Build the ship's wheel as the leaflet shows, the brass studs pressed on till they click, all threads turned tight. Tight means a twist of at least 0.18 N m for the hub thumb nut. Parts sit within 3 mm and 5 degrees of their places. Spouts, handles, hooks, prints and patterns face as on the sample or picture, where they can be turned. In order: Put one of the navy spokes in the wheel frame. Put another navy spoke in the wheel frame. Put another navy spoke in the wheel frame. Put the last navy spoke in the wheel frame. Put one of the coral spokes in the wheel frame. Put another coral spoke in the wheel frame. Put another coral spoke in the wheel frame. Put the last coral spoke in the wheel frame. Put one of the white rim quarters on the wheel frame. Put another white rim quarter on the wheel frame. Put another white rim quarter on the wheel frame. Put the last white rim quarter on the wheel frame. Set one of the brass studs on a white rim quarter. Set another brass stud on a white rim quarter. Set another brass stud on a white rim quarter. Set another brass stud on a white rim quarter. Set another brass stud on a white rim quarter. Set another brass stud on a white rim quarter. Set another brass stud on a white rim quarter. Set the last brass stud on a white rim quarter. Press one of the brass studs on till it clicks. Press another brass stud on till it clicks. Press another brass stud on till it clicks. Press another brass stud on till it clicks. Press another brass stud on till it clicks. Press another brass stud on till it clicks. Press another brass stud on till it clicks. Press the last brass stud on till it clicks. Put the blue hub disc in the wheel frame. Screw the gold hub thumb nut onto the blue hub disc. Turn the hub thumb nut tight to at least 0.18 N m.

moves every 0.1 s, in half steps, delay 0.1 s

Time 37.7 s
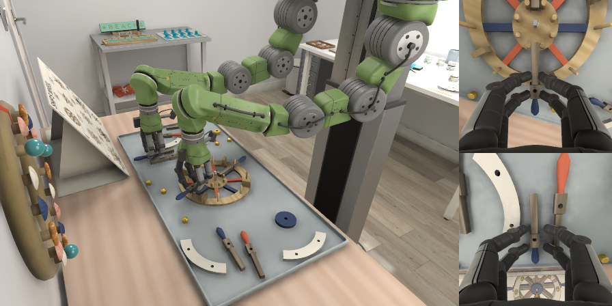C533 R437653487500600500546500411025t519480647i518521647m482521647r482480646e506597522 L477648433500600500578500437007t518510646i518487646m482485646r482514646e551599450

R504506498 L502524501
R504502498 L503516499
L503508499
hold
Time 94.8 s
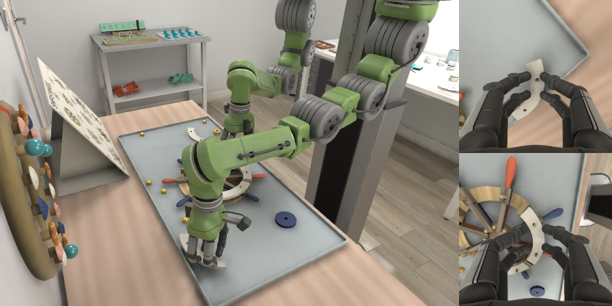C533 R505641473500600500587500549022t518481647i518519647m482518646r482481646e547602534 L490644373500600500463500407013t519514646i518485646m482485646r482516646e551584421

R434498593502496501500 L477464593500516500500
R431500594502496501500 L473484614500518500500
R430500592502496501500 L470496622501520498500
R430500592502496501500e488504511 L471500624501520498500e492504533
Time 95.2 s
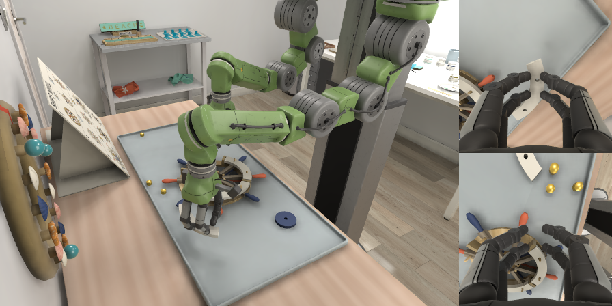C533 R491641492500600499586500551022t518481647i518519647m482518646r482481646e548600540 L484640395500600499451499413013t519514646i518485646m482485646r482516646e552587432

R431500591502496501500e483506508 L470500626500520500500e493510558
R432500589502496501500 L471500624500520500500
R433500590502496501500 L470500622502520501500
R441506579502496501500 L475498608503518499500
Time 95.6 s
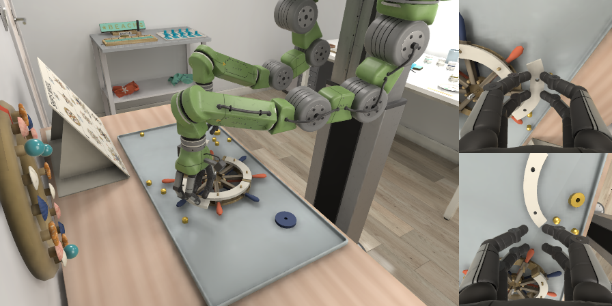C533 R476642511500600499584500554022t518481647i518519647m482518646r482481646e544600542 L478640421500600499439499421013t519514646i518485646m482485646r482516646e550589445

R453516565502496501500 L481500588503516499500
R470518542 L487498556500510500500
R486516522 L496498528
R496508507 L501498510502502501500
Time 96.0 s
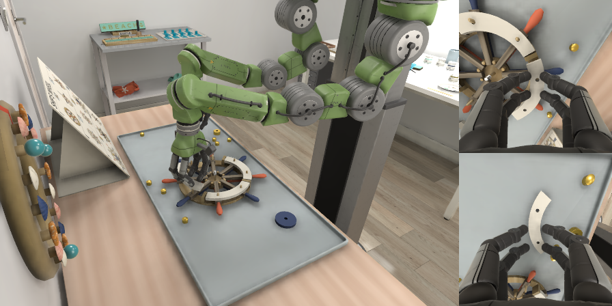C533 R469645521501600500583500555022t518481647i518519647m482518646r482481646e540601543 L474640434500600499433499426013t519514646i518485646m482485646r482516646e549589450

hold
hold
hold
hold
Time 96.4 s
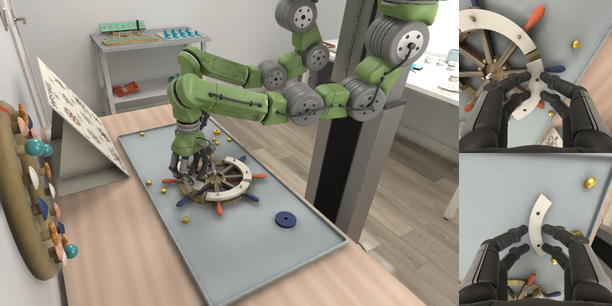C533 R468645521500600500583500555022t518481647i518519647m482518646r482481646e540601543 L474640434500600500433500426013t519514646i518485646m482485646r482516646e549589450

hold
R504498498 L504498498
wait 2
R503498499
hold
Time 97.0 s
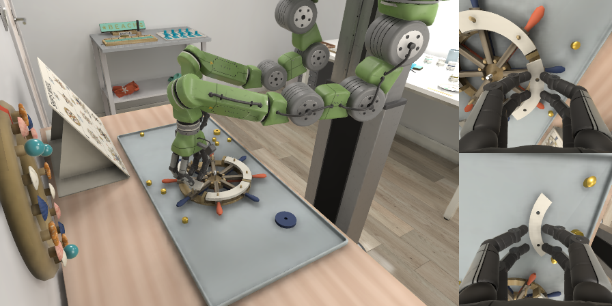C533 R469645520500600500583500555022t518481647i518519647m482518646r482481646e540601543 L474640434500600500433500426013t519514646i518485646m482485646r482516646e549589450

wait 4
R503508499 L503510499
R501518498 L503522502
R500524500 L503526502
R502524501 L502520501
